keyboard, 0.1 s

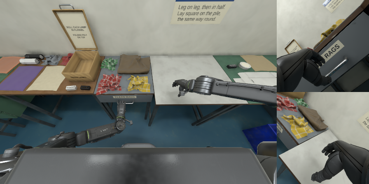R 245 487 339, -1 100 3, -21 -3 98, 64, tips 12 1 105, 17 77 105, 3 77 105, -11 78 102, -23 76 91. L -115 704 337, -1 74 67, 0 67 -74, 39, tips 12 -14 104, 18 -65 105, 3 -65 105, -10 -66 102, -23 -67 92. Base. Head 0 56. Camera 1408, 0 83 56, 100 0 0

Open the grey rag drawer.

L> f6 w6
